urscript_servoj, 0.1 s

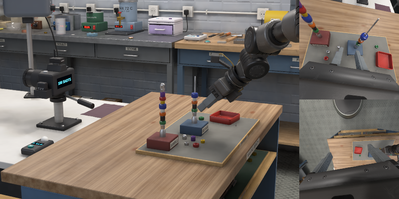R joints 161 1 -141 102 -26 60 -166, 449 -81 386, 0 0 -100, 0 100 0, 110. L joints 101 31 -116 98 -36 -26 -49, 692 166 116, 67 -23 -70, -33 -95 0, 36. Torso joints 755. Camera 485 1609 517, 25 -94 -25, -97 -25 -1
servoj([2.8036, 0.0108, -2.4637, 1.7844, -0.4518, 1.0523, -2.8936]) # right
rq_move(0) # right
servoj([1.7562, 0.5408, -2.0271, 1.7141, -0.6230, -0.4601, -0.8535]) # left
rq_move(170) # left
set_torso([0.755])

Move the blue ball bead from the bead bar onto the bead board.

servoj([2.8029, 0.0087, -2.4626, 1.7815, -0.4520, 1.0538, -2.8926]) # right
servoj([1.7981, 0.4613, -1.9868, 1.6678, -0.7083, -0.4221, -0.7798]) # left
